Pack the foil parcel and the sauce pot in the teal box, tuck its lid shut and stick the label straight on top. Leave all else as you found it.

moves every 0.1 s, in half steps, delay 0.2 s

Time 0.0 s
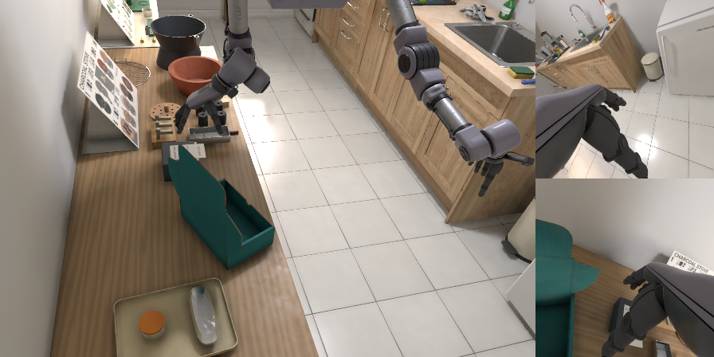C542 R470678494500599486400500499096t515488623i526605624m505606625r484606622l460602603e495660577 L680691468503599488447491416096t515512623i526395624m505394625r484394622l460398603e623626521

hold
B501501498
B502502493
B504505486
B506507479
B508510472
B510512465
B512514458
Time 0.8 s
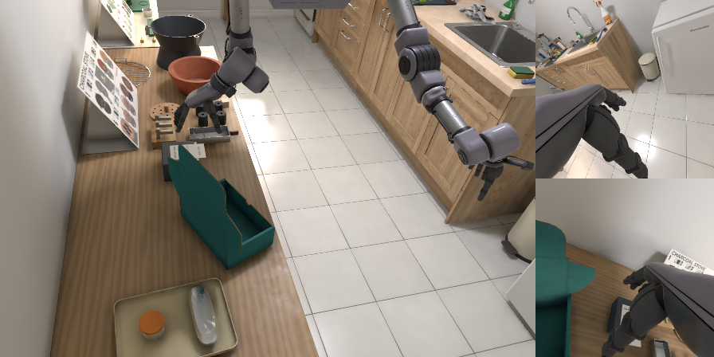C542 R469678497500599486400500504096t515488623i526605624m505606625r484606622l460602603e498660579 L677691460502599488443491418096t515512623i526395624m505394625r484394622l460398603e623626514

B514516453
B516518446
B518520441
B519521436
B521523430
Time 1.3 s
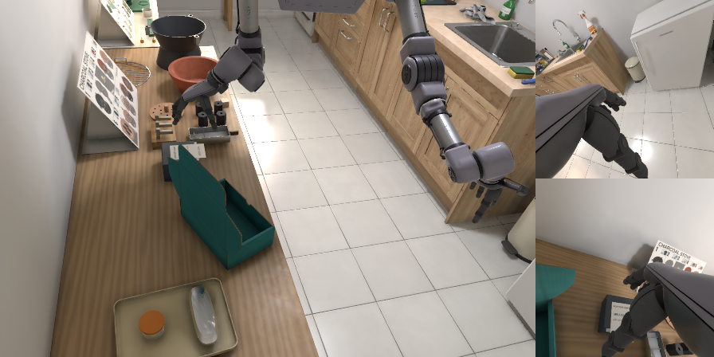C542 R465678504498599487402500518096t515488623i526605624m505606625r484606622l460602603e505660581 L666691437500599488431492428096t515512623i526395624m505394625r484394622l460398603e621626500

B523525426
B524526422
B525526420
B526527417
B526527416
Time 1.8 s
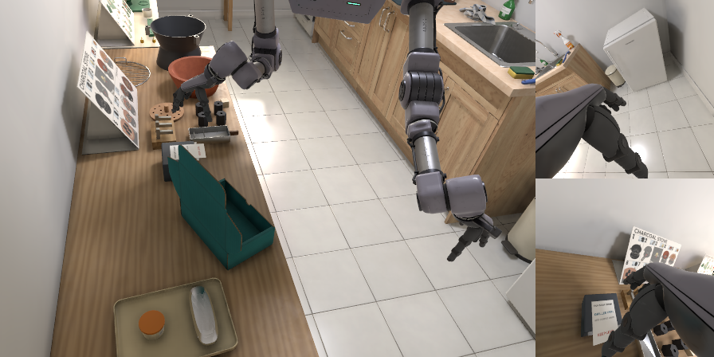C542 R462678519494599488411500545096t515488623i526605624m505606625r484606622l460602603e523660581 L635691398497599488414492450096t515512623i526395624m505394625r484394622l460398603e608626468

B527529412
B527529412
B527528413
B527528412
B527528413
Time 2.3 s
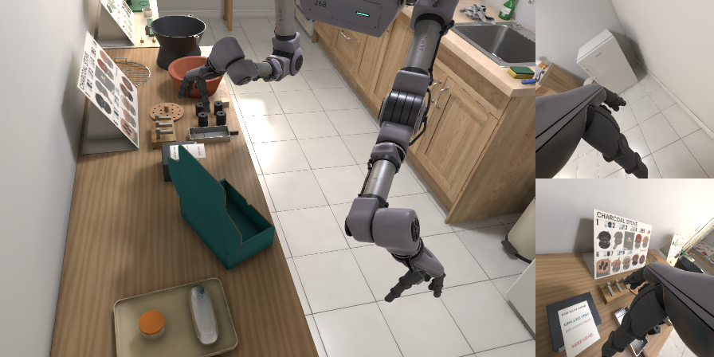C542 R462678533491599490427501568096t515488623i526605624m505606625r484606622l460602603e537660577 L595691370494599490403492476096t515512623i526395624m505394625r484394622l460398603e591626447

B526528416
B525527417
B524526420
B523525423
B523525425
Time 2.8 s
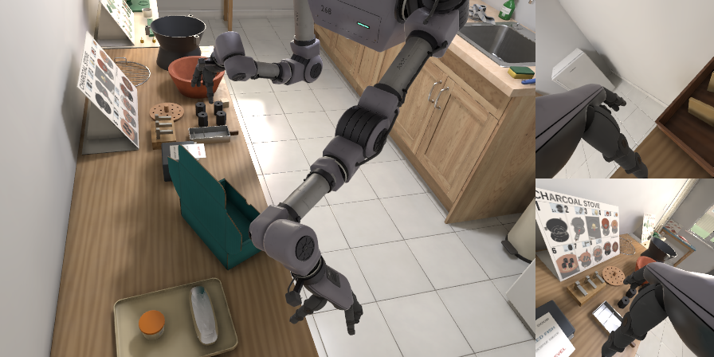C542 R468678551488599493454501589096t515488623i526605624m505606625r484606622l460602603e554660566 L538691352491599492401492510096t515512623i526395624m505394625r484394622l460398603e557626425

B521523432
B519521436
B518519441
B516518445
B514517451
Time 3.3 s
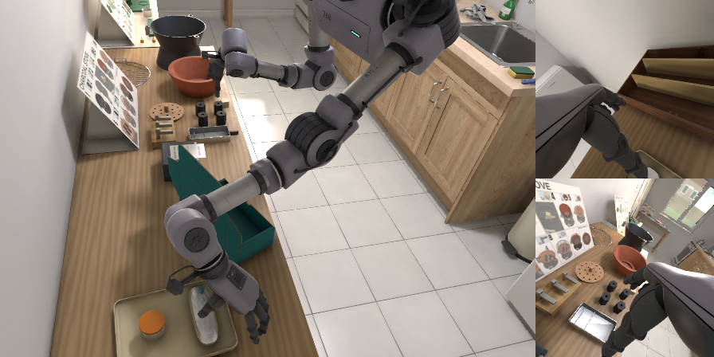C542 R476678561487599496476500597096t515488623i526605624m505606625r484606622l460602603e562660556 L498691351489599495406492532096t515512623i526395624m505394625r484394622l460398603e536626418

B512514459
B511512465
B508509472
B506507479
B504505486
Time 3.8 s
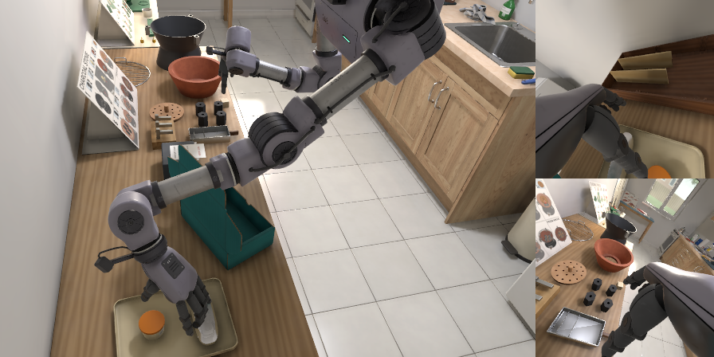C542 R482678567486599499493500600096t515488623i526605624m505606625r484606622l460602603e567660548 L468691357489599496413492548096t515512623i526395624m505394625r484394622l460398603e518626416

B502503493
hold
hold
hold
hold
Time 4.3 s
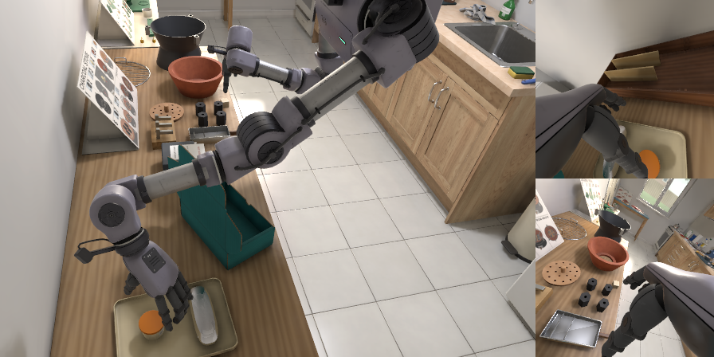C542 R484678569486599500497500600096t515488623i526605624m505606625r484606622l460602603e568660546 L461691359488599497415492552096t515512623i526395624m505394625r484394622l460398603e513626416

L503500497499508501500t500498501i500502501m500502500r500503500l500502501
L504500496500518503500t500495501i499505501m500506500r501506500l501504502
L507500493500528506500t500492501i499508501m500509500r501509500l501506503
L507498490499534507500t500493501m500510500r500505500l501506503
L508500491499538507500t500494500i500504500m500505500r500505500l501505503
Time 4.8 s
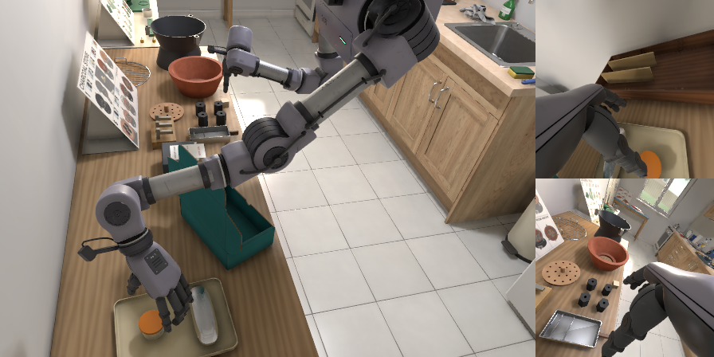C542 R484678568487599500497500600096t515488623i526605624m505606625r484606622l460602603e568660546 L462691358486599498422490561091t515507624i525401626m505400625r484400622l461402605e518632417

L508500491499538507500t500496500i500504500m500504500r500504500l500501501
L510502493499538507500t500495500i500502500m500501500r500504500l500502501
L510502493499538507500t500485501i499508501m500505500
L510504496500538508500t499500500i500501500m500501500
L510504496500538508500
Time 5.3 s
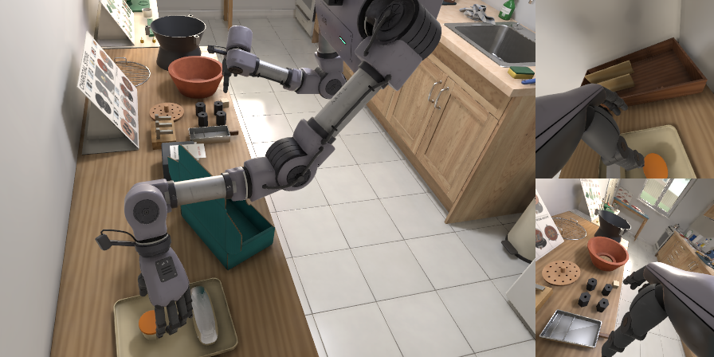C542 R484678568487599499497500600096t515488623i526605624m505606625r484606622l460602603e568660546 L464691356481598503445487582077t515499625i525406626m505406625r485406622l462407608e529642417

L513506496499538507500t500507499m500498500
L513506499499538507500
L513506499499536507500
L513506499500536508500
L514508500500538508500
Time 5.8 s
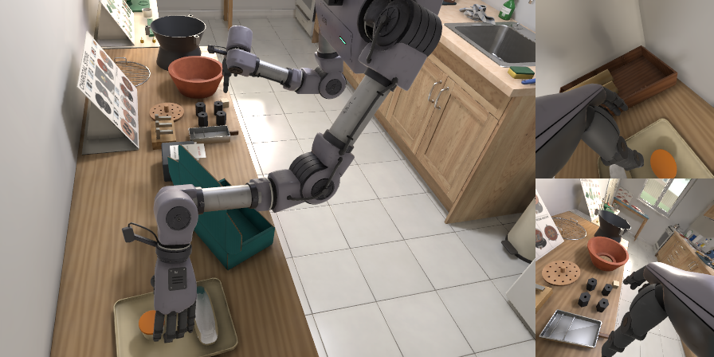C542 R484678569487599500497500600096t515488623i526605624m505606625r484606622l460602603e568660546 L466692356476597509477485596077t515499624i525407626m505407625r485406622l462408608e542649416

L516510501500538508500
L516510504499538507500
L516510504499538507500
L516512504500538508500
L517512506500538508500
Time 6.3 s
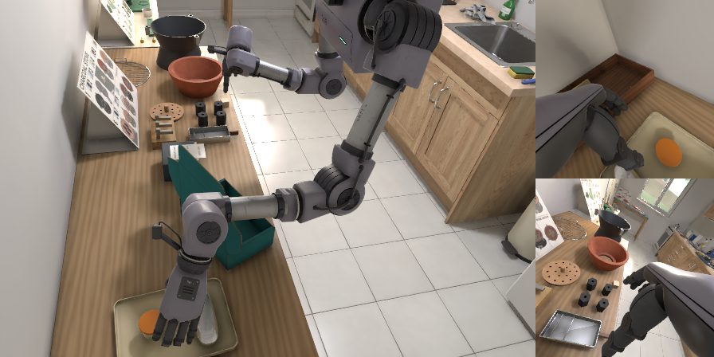C542 R484678569487599499497500600096t515488623i526605624m505606625r484606622l460602603e568660546 L470694356475595517512485598078t515500624i525407626m505407625r485406622l462408608e556653412

L517514506500538508500
L517514508500536508500
L517514508499536507500
L518516510499538507500
L520516511500538508500
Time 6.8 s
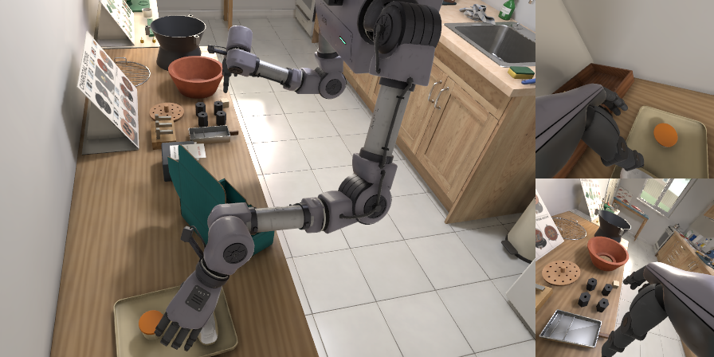C542 R484678568487599499497500600096t515488623i526605624m505606625r484606622l460602603e568660546 L474698359476594525545488588078t515500624i525407626m505407625r485406622l462408608e570654406

L520518511500538508500
L521520513500538508500
L521520513499536507500
L523518514499536507500
L523520517501538507500
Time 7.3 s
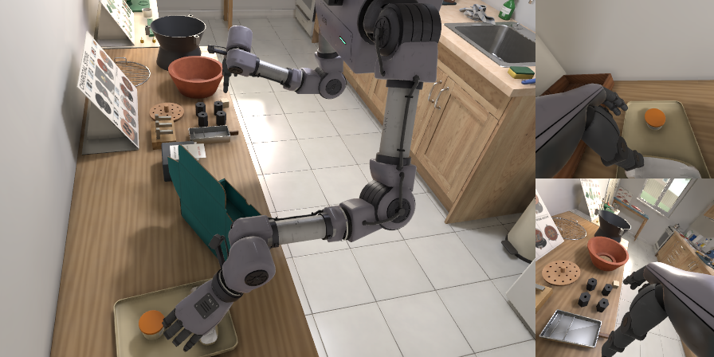C542 R484678568487599499497500600096t515488623i526605624m505606625r484606622l460602603e568660546 L480703362480592532576494565078t515500624i525407626m505407625r485406622l462408608e582650399

L523522517501538507500
L523522517499536507500
L518518515500530506500
L514514511501524504500
L506508506500514503500
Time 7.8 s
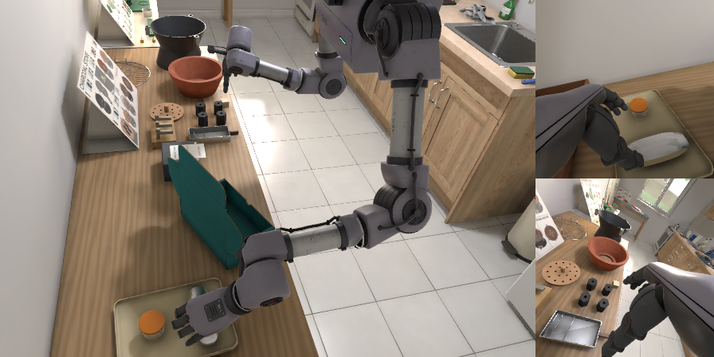C542 R484678569487599500497500600096t515488623i526605624m505606625r484606622l460602603e568660546 L486708367486592538593499538078t515500624i525407626m505407625r485406622l462408608e586647394

L503502503
hold
hold
L496520510t500497500m500502500r500502500l500501501
L494544523t500498500i500499500m500501500r500503500l500502501
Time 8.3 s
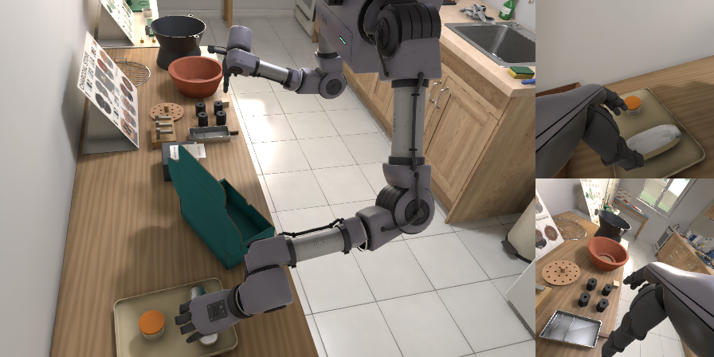C542 R484678568486599500497500600096t515488623i526605624m505606625r484606622l460602603e568660546 L487709368487591538595500532078t515500624i525407626m505407625r485406622l462408608e587646393

L490568538t500491501i500503500m500502500
L489580542500498497500t500499500i500500499
L490574538t500499500i500499500m500501500
L493556527t500503500i500501500m500501500
L497540517
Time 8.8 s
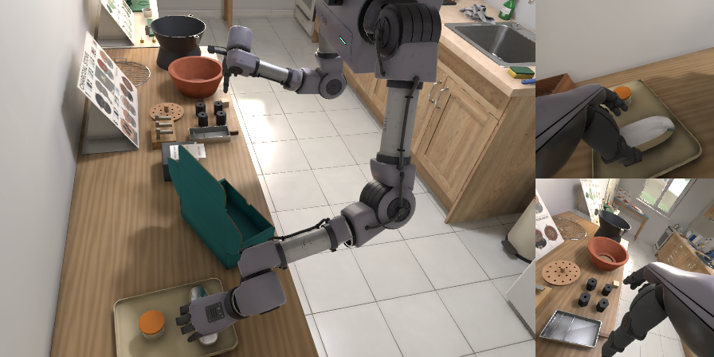C542 R484678569486599500497500600096t515488623i526605624m505606625r484606622l460602603e568660545 L485724376488591539595499532071t515495625i525408625m505409625r485409622l463410609e581652402

L496528513t500501500
Li500501500
L499504501
hold
L503504500
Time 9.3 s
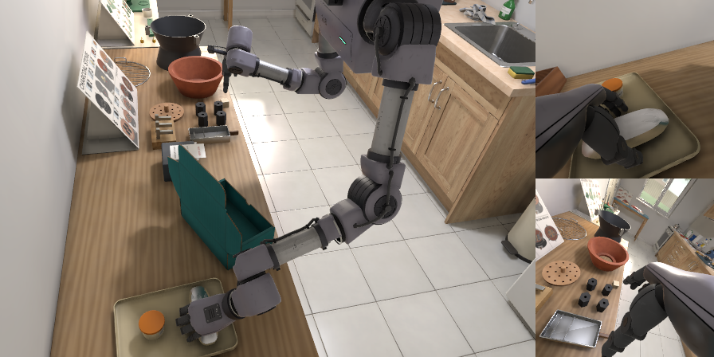C542 R484678568486599500497500600096t515488623i526605624m505606625r484606622l460602603e568660546 L484731379487592538595500533072t515496625i524410625m505409625r485410621l463410609e576655407

Lt500499500i500501500m500502500r500502500l500501500
Lt500496500i500505500m500505500r501505500l501504501
Lt500493500i499508500m500508500r501509500l501507501
Lt500490500i499510500m500510500r501512500l502509500
Lt500489500i499511500m500511500r501512500l502510500
Lt500490500i499510500m500510500r501506500l502509500
Lt500502500i500501500m500501500r500505500l501504500
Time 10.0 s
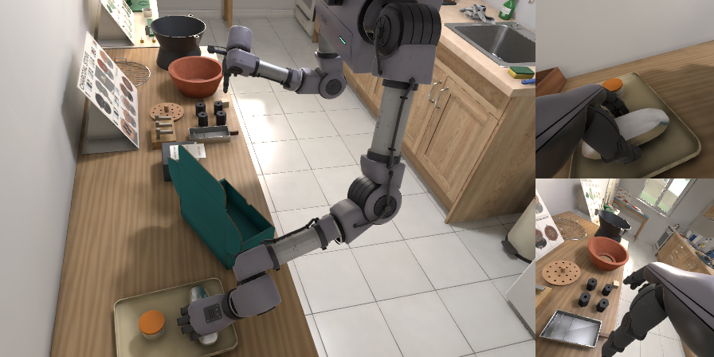C542 R484678568486599500497500600096t515488623i526605624m505606625r484606622l460602603e568660546 L484731379487592538595500532054t515488625i524419626m505419625r486420621l465419610e576655407

Lt500495499i500502499r500500501l500502500
Lt501487498i500505499m500501499r500501500
Lt501482497i499508499m500504499
Lt501484498l500501500
Lt501482498i499511499m500507499
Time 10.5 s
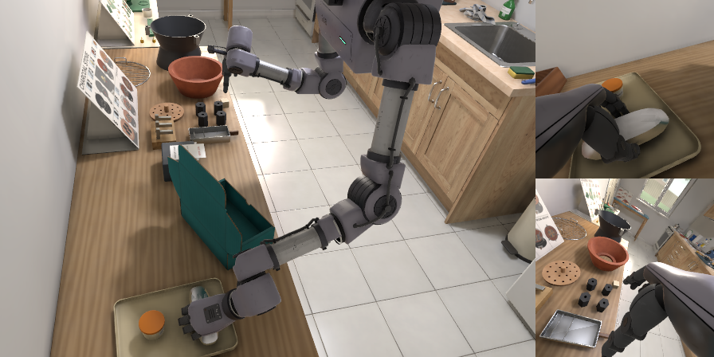C542 R484678568486599500497500600096t515488623i526605624m505606625r484606622l460602603e568660546 L484731379487592538595500532048t515485624i523422625m505422625r487423621l466425610e576655407

hold
Lr500502500
Lt501483497
L501500501
L503488500
L503470500
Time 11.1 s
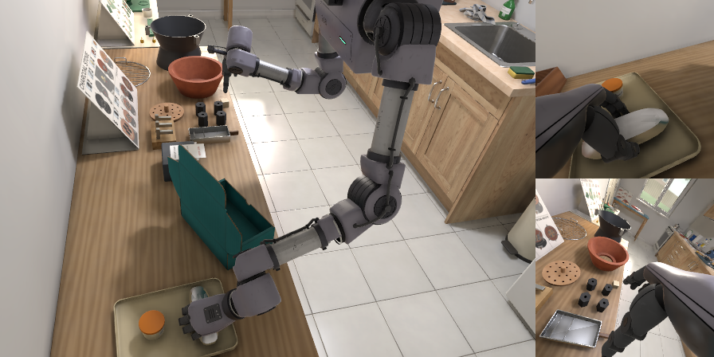C542 R484678568486599500497500600096t515488623i526605624m505606625r484606622l460602603e568660546 L484731379487592538595500532047t515485624i523423626m505423625r487423621l466425609e576655407

L501450499
L499436499
L497428497501498501500
L496426493501494501500
L491418489500486500500
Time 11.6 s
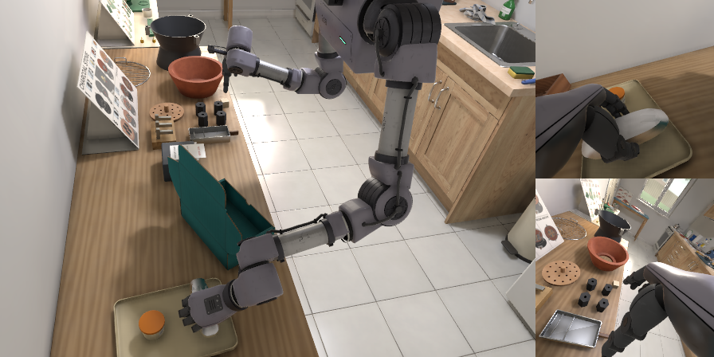C542 R484678569486599500497500600096t515488623i526605624m505606625r484606622l460602603e568660546 L484721379487592538594499533047t515485624i523423626m505423625r487423621l466425609e581654406

L486406483500480500500
L484402479500474500500
L483400477500472500500
L484402479500472500500
L483402477500472500500
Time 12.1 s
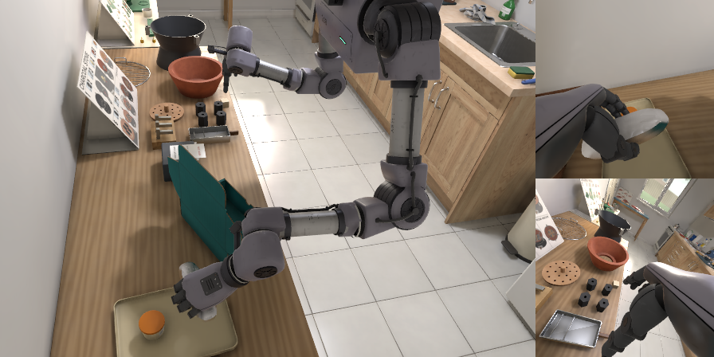C542 R484678568486599499497500600096t515488623i526605624m505606625r484606622l460602603e568660546 L481695374480592535586500550047t515485624i523423626m505423625r487423621l466425609e588650399

L483402477501470501500
L481402479501470501500
L484420482500476500500
L489438486500482500500
L493466493
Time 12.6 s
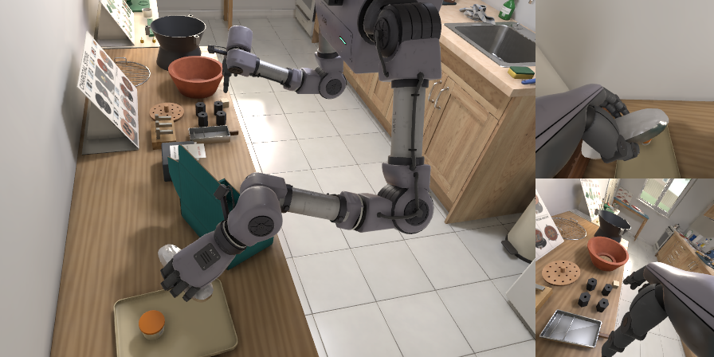C542 R484678568486599500497500600096t515488623i526605624m505606625r484606622l460602603e568660546 L476671369472591529571500571047t515485624i523423626m505423625r487423621l466425609e585647393

L497488497
hold
hold
B499499499
B494496490
B483490474
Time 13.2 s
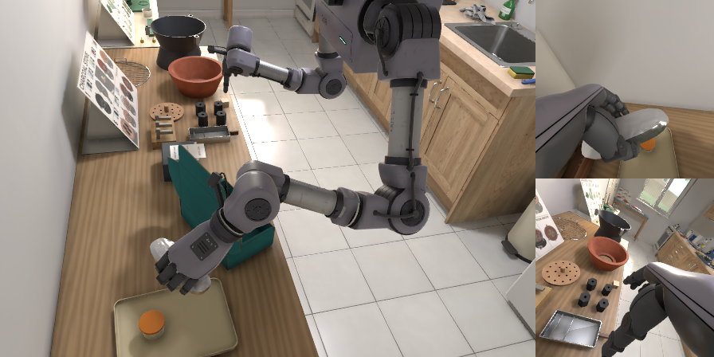C542 R484678569486599500497500600096t515488623i526605624m505606625r484606622l460602603e568660546 L475667368470591528568500573047t515485624i523423626m505423625r487423621l466425609e583646392

B471483455
B462478443
B459477437
B460477438
B467481448
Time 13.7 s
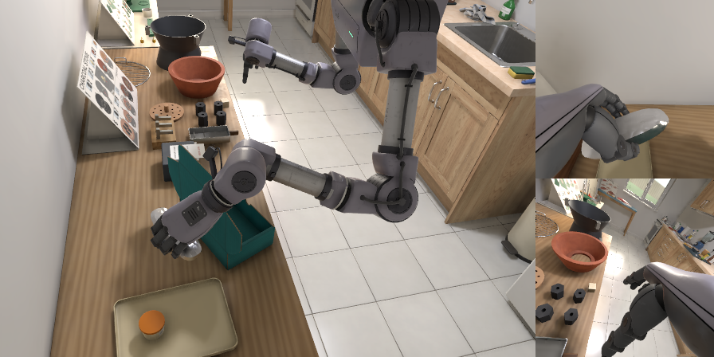C542 R509678594487599502513500599096t515488623i526605624m505606625r484606622l460602603e588660558 L468667397475591532579500561047t515485624i523423626m505423625r487423621l466425609e579646404

L499496499500500500500 B476486463
B488493481
L499496496
hold
hold
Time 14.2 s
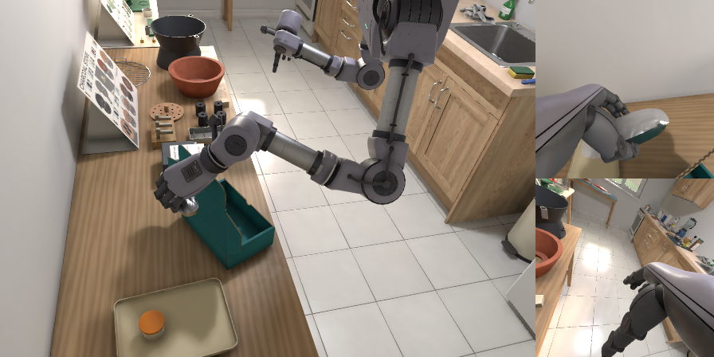C542 R530678609487599503525500597096t515488623i526605624m505606625r484606622l460602603e604660564 L466667419480592535585499552047t515485624i523423626m505423625r487423621l466425609e577646413

hold
hold
hold
L496480513500508500500
L490460527500520500500
L482436541500530500500
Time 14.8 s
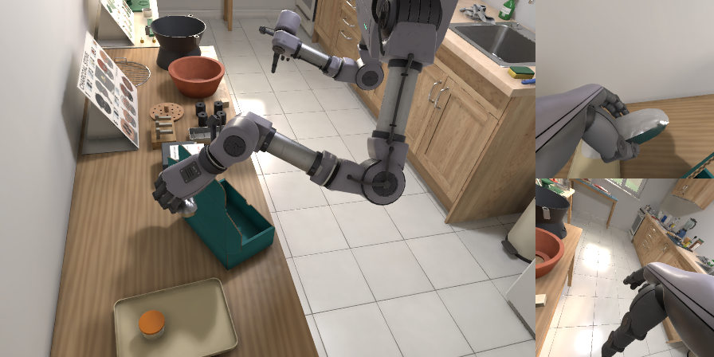C542 R529678609487599503525500597096t515488623i526605624m505606625r484606622l460602603e603660564 L466667418480591535586499552047t515485624i523423626m505423625r487423621l466425609e576646412

L479426550500536500500
L476414558500538500500
L478412565500538500500
L482418572500534500500
L492434582500528500500
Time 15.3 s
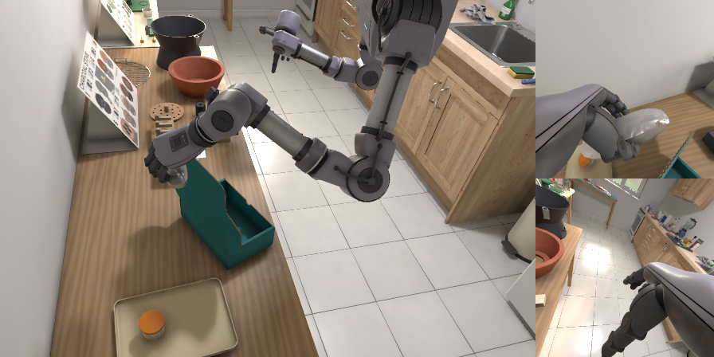C542 R529678609487599503525500597096t515488623i526605624m505606625r484606622l460602603e603660564 L463651429489592539596500528047t515485624i523423626m505423625r487423621l466425609e565644412

L513472592503526500500
L535512596501530499500
L550542592500532500500
L553552586500532500500
L554560576500530500500
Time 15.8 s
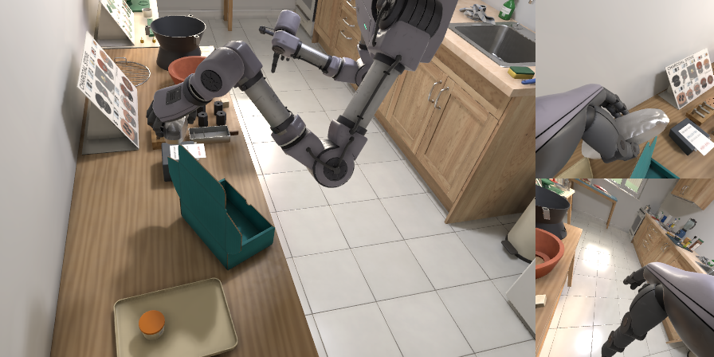C542 R529679609487599503525500597096t515488623i526605624m505606625r484606622l460602603e603660564 L466641454501592540600500498047t515485624i523423626m505423625r487423621l466425609e554650433

L558566572501528499500
L560576559501518499500
L558584543
L555592518500490500500
L551594497500476500500
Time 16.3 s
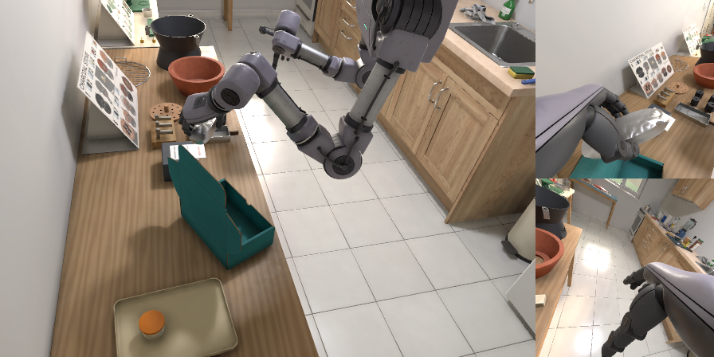C542 R529678609487599503525500597096t515488623i526605624m505606625r484606622l460602603e603660564 L479656471509591539597500477047t515485624i523423626m505423625r487423621l466425609e565658449

L542588480500468500500
L534580472500462500500
L527570464500460500500
L524564462500460500500
L520560460500458500500
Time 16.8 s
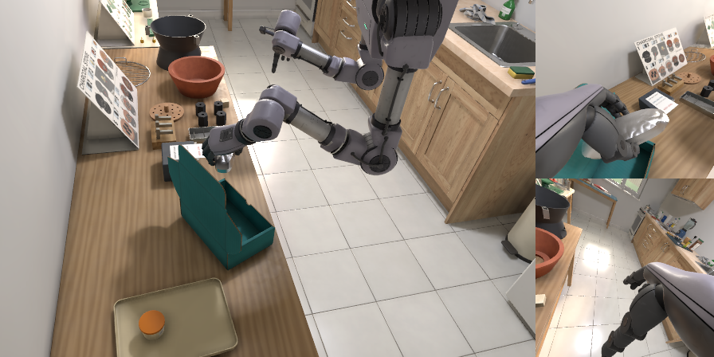C542 R529678609487599503525500597096t515488623i526605624m505606625r484606622l460602603e603660564 L491679470501591541600500497047t515485624i523423626m505423625r487423621l466426609e591661457

L517558460500458500500
L517556460499458501500
L515552459499460501500
L514552460500460500500
L512550462500460500500
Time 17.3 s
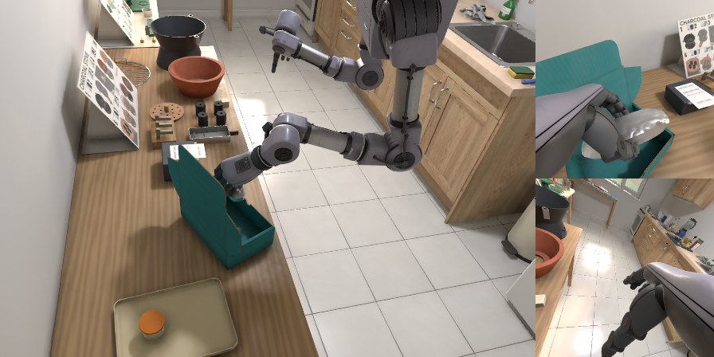C542 R529678609487599503525500597096t515488623i526605624m505606625r484606622l460602603e603660564 L496697458485591538593500537047t515485624i523423626m505423625r487423621l466426609e608659460

L510542467499466501500
L508532474499474501500
L504518484
L500506494500494500500
hold
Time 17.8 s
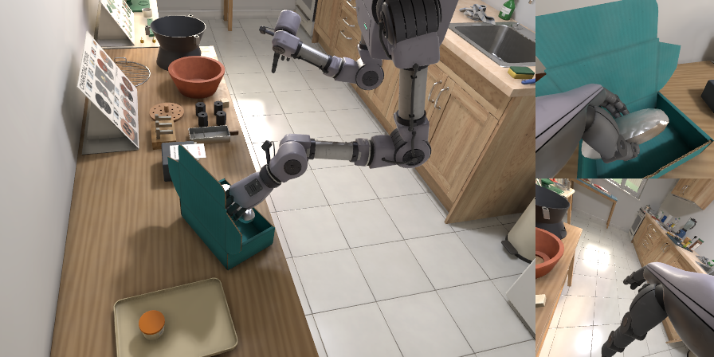C542 R529678609487599503525500597096t515488623i526605624m505606625r484606622l460602603e603660564 L499708450475591532579500561047t515485624i523423626m505423625r487423621l466426609e611658462

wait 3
L499498499
hold
L500498497
hold
hold
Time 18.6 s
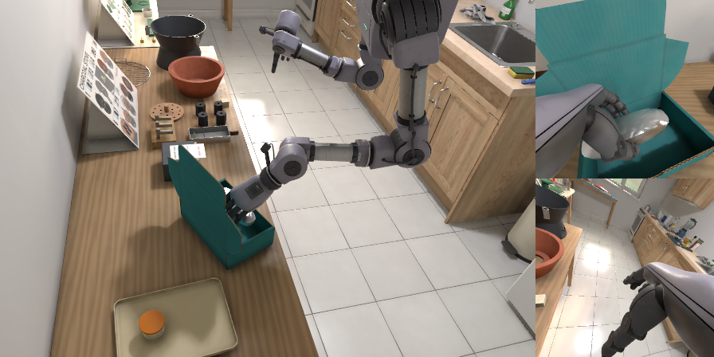C542 R529678609487599503525500597096t515488623i526605624m505606625r484606622l460602603e603660564 L499708449474591532578500562047t515485624i523423626m505423625r487423621l466426609e611658462

hold
L499516501
L500536503
L501558507499500499500
L501568507
L500570506
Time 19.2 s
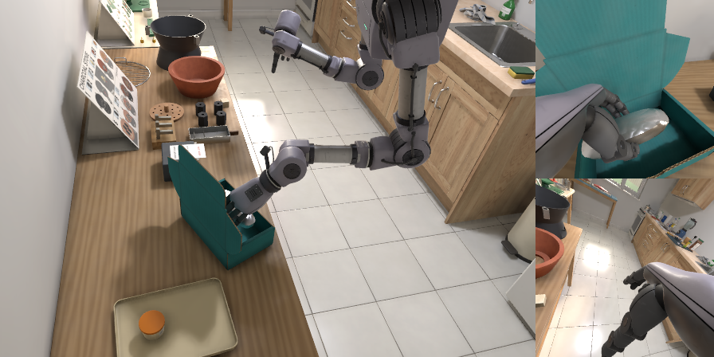C542 R529678609487599503525500597096t515488623i526605624m505606625r484606622l460602603e603660564 L499712450475591532578500562047t515485624i523423626m505423625r487423621l466426609e611658462

L501564501
L501548499
L501532499t502482497i500509498m500505499r499502500l499501500
L500520500
L500516500
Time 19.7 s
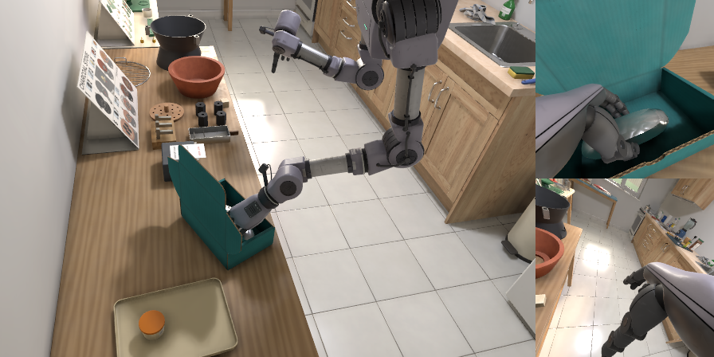C542 R529678609487599503525500597096t515488623i526605624m505606625r484606622l460602603e603660564 L499729451475592532578500562047t515485624i523423626m505423625r487423621l466426609e606659462

hold
hold
L500500500
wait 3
Lt501491499i500505499m500503499r500501500
Lt501500500i500501500m500501500r500501500
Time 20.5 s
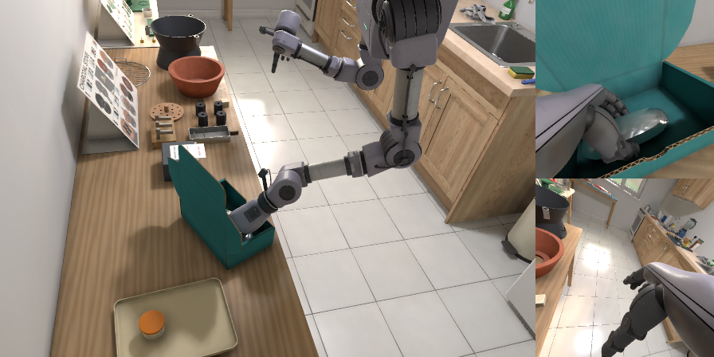C542 R529678609487599503525500597096t515488623i526605624m505606625r484606622l460602603e603660564 L499732451475592531578500562047t515485624i523423625m505423625r487424621l466426609e606659462

Lt500501500i500499500m500499500r500499500l500499500
hold
Lt499500500i500499500m500498500r500498500l500498500
Li500499500r500498500l500498500
Lt500504500i500495500m500495500r499493500l499495500
Lm500495500r499492500l498492500
Lt500502500r499493500l499494500
Lr500495500
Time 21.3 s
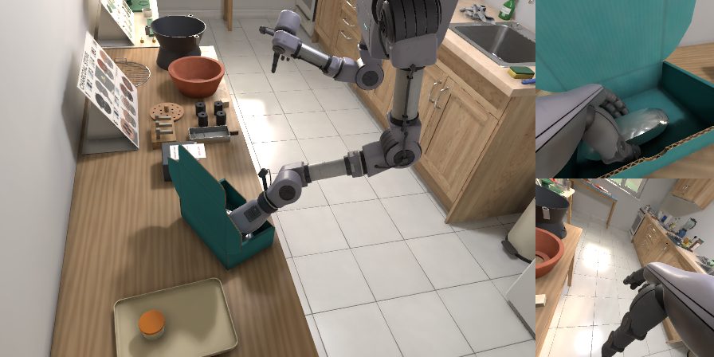C542 R529678609487599503525500597096t515488623i526605624m505606625r484606622l460602603e603660564 L499732451475592531578500562058t515491625i524418625m505418626r486418621l465420610e606659462

Lt500499500l500499500
hold
Lr500500501
hold
L500494500r500501501
L500484500
L500468500r500502500
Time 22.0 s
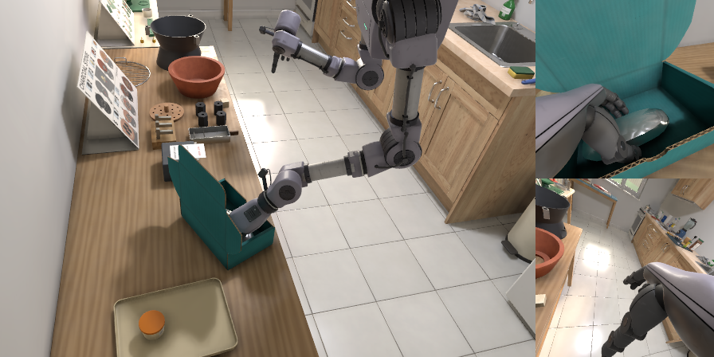C542 R529678609487599503525500597096t515488623i526605624m505606625r484606622l460602603e603660564 L499731450475592531578500562059t515490625i524417625m505416626r486414622l464416610e606659462

L501454499501498501500
L503440500
L501424501
L499422501
L500436500
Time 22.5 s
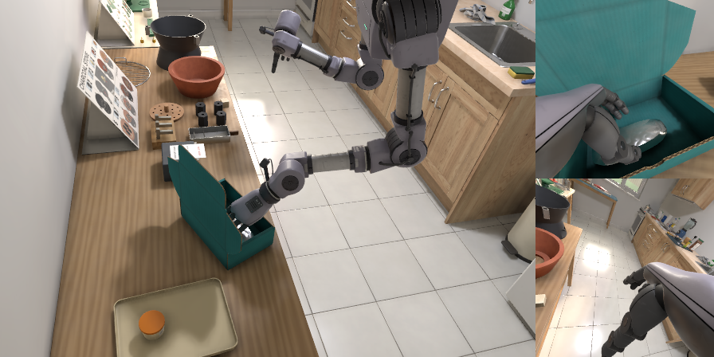C542 R529678609487599503525500597096t515488623i526605624m505606625r484606622l460602603e603660564 L499720450474591532578500563059t515490625i524417625m505416626r486416622l464416610e609658463

L500460500
L500480500
hold
L500500500
hold
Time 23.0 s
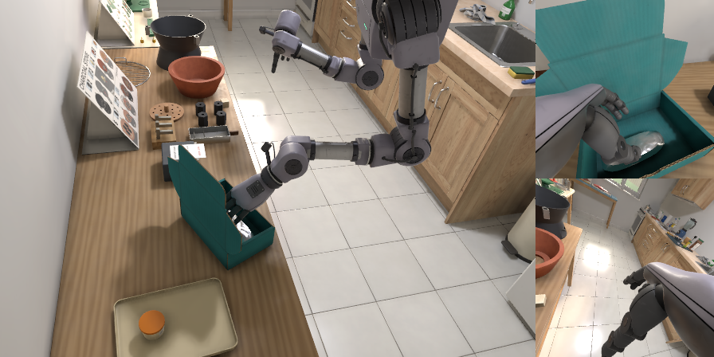C542 R529678609487599503525500597096t515488623i526605624m505606625r484606622l460602603e603660564 L499708451474591532578500563059t515490625i524417625m505416626r486416622l464416610e611658464

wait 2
Lt500502500i500497501m500499500r500502499
Lt500509501i501491502m500493501r501516495l501505500
Lt500516500i502483500m500485501r503533480l506527494
Lt500518498i502484498m500481499r503539458l509546472
Lt500513498i501488498m500485499r501526455l507537455
Ll502516459
hold
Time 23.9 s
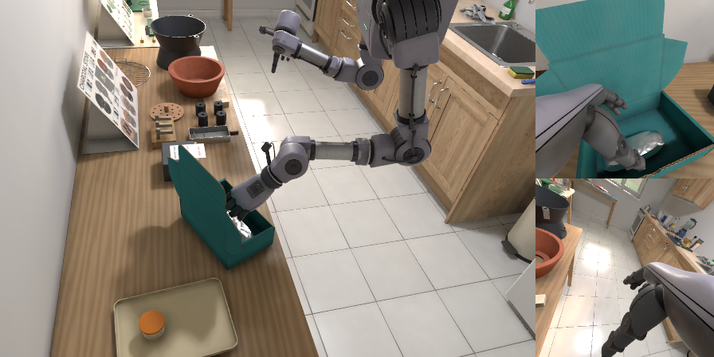C542 R529678609487599503525500597096t515488623i526605624m505606625r484606622l460602603e603660564 L499708451474591532578500563089t515505625i525400626m505402626r489451599l471447601e612658463

Lr500500494
L503500500499502499500r500499496l500499498
L518496493496504496500
L538494484490508493500
L562492477483512492500
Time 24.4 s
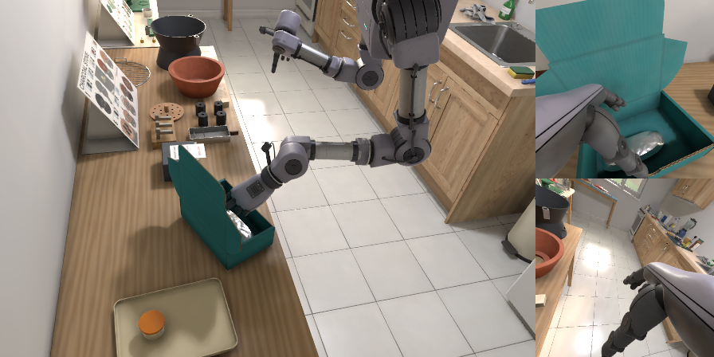C542 R529678609487599503525500597096t515488623i526605624m505606625r484606622l460602603e603660564 L500708450475592531578500562096t515512623i526396625m505394626r489460567l473463560e612657463

L576488471477514489500
L582486468476516487500
L585486468476516487500
L585488468476516487500
L583488470476516487500
